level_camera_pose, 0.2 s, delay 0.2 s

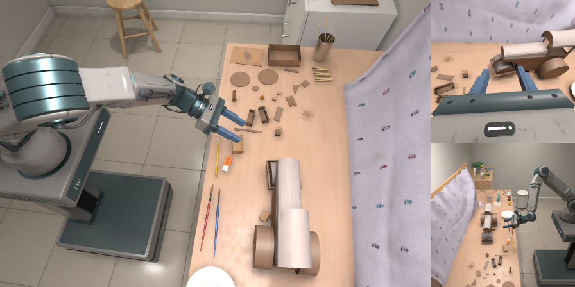R 34 661 403, 83 47 -31, -25 -18 -95, 56. Camera 889, -4 88 48, 100 5 0
R508665351583547469475482405056

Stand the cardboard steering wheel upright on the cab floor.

R522683363584552482485489402056
